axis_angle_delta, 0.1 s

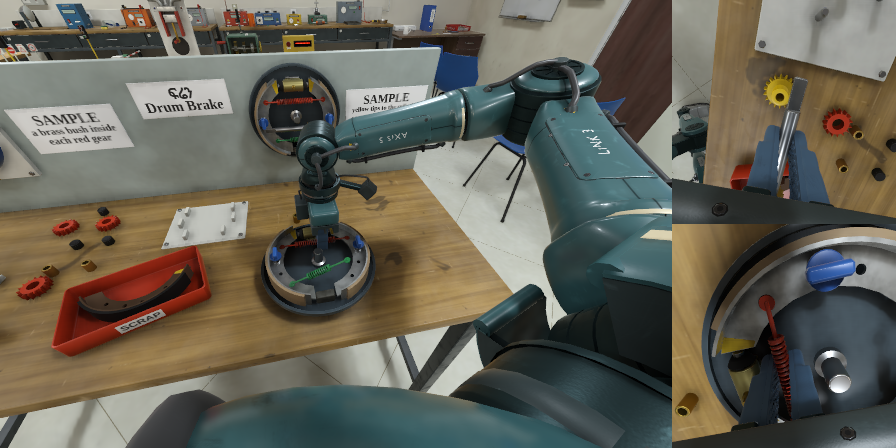R 437 -188 51, 1 1 -100, -96 29 0, 11. L 544 392 154, 0 0 -100, 96 -30 0, 10. Base. Head -29 43. Camera 102 -40 436, 65 -35 -68, -48 -88 0

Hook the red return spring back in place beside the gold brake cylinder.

right gripper: 2.6
left position: 0.0 0.0 0.0; gripper: 0.0
head: 0.1 0.0
